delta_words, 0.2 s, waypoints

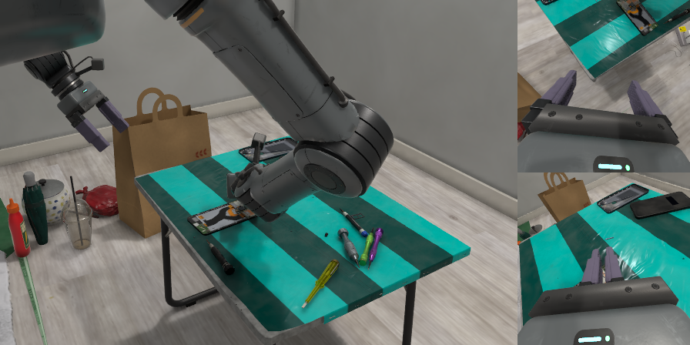R -21 598 1071, -8 47 88, 100 0 8, 12. L -325 520 1155, 63 76 -13, -21 0 -98, 94. Base. Camera 637, 0 47 88, 100 0 0

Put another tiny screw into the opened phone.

R right 4 up 4 tipnear 2 cw 1 tipleft 2 open 5 L right 0
